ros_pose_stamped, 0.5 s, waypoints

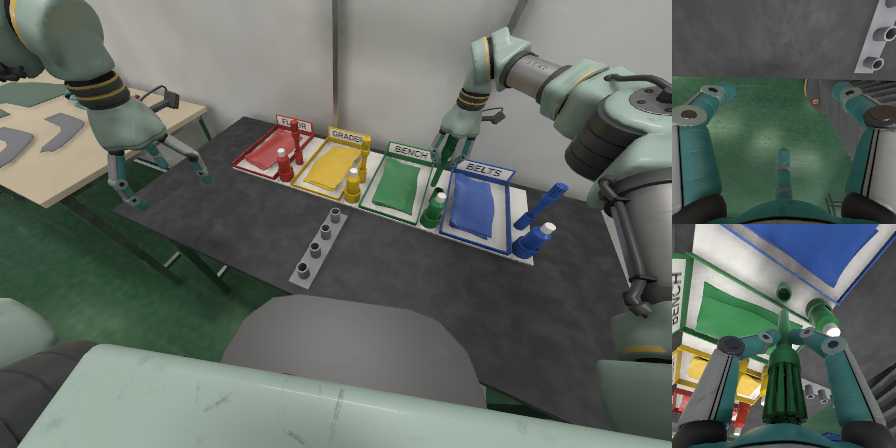R 660 -214 1000, 0 0 -100, -96 27 0, 12, tips 0 -13 146, 12 7 146, -13 7 146. L 389 382 1090, 1 0 -100, 26 -96 0, 117, tips 0 67 147, 58 -33 147, -58 -33 147. Base. Head 8 52. Camera 101 12 1385, 61 9 -79, 14 -99 0
right_pose: {position: {x: 0.6603, y: -0.2136, z: 1.0000}, orientation: {x: 0.605, y: -0.796, z: 0.002, w: 0.000}}
right_gripper: {position: 0.0118}
right_thumb: {thumb_x: 0.0000, thumb_y: -0.0132, thumb_z: 0.1461}
right_index: {index_x: 0.0116, index_y: 0.0068, index_z: 0.1461}
right_middle: {middle_x: -0.0132, middle_y: 0.0071, middle_z: 0.1462}
left_pose: {position: {x: 0.3887, y: 0.3820, z: 1.0902}, orientation: {x: 0.991, y: 0.132, z: 0.003, w: 0.000}}
left_gripper: {position: 0.1173}
left_thumb: {thumb_x: 0.0000, thumb_y: 0.0669, thumb_z: 0.1470}
left_index: {index_x: 0.0576, index_y: -0.0334, index_z: 0.1469}
left_middle: {middle_x: -0.0575, middle_y: -0.0333, middle_z: 0.1470}
base: {forward: 0.0000, left: 0.0000, turn_left: 0.000}
head: {pan: 0.141, tilt: 0.908}

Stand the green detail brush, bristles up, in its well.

right_pose: {position: {x: 0.6688, y: -0.2422, z: 0.9910}, orientation: {x: 0.604, y: -0.797, z: 0.004, w: 0.000}}
right_gripper: {position: 0.0001}
right_thumb: {thumb_x: 0.0000, thumb_y: 0.0013, thumb_z: 0.1382}
right_index: {index_x: -0.0073, index_y: -0.0037, index_z: 0.1334}
right_middle: {middle_x: 0.0059, middle_y: -0.0046, middle_z: 0.1333}
left_pose: {position: {x: 0.3887, y: 0.3819, z: 1.0903}, orientation: {x: 0.991, y: 0.132, z: 0.003, w: 0.000}}
left_gripper: {position: 0.1177}
left_thumb: {thumb_x: 0.0000, thumb_y: 0.0667, thumb_z: 0.1469}
left_index: {index_x: 0.0579, index_y: -0.0336, index_z: 0.1468}
left_middle: {middle_x: -0.0578, middle_y: -0.0336, middle_z: 0.1469}
base: {forward: 0.0000, left: 0.0000, turn_left: 0.001}
